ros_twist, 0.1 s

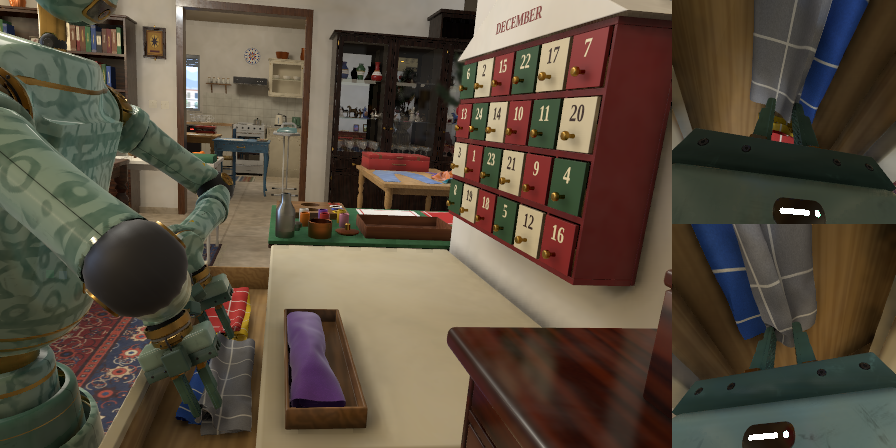R 393 -144 663, 41 -7 -91, 91 4 41, 24. L 390 107 661, 40 2 -92, -92 2 -40, 24. Base. Camera 492 -848 1118, 13 97 -21, 99 -12 6

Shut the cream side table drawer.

right_twist: {linear: {x: -0.020, y: -0.002, z: -0.004}, angular: {x: 0.11, y: 0.09, z: 0.00}}
right_gripper: {position: 0.024}
left_twist: {linear: {x: -0.011, y: -0.009, z: 0.005}, angular: {x: -0.02, y: 0.09, z: 0.00}}
left_gripper: {position: 0.024}
cmd_vel: {linear: {x: 0.000, y: 0.000}, angular: {z: 0.00}}
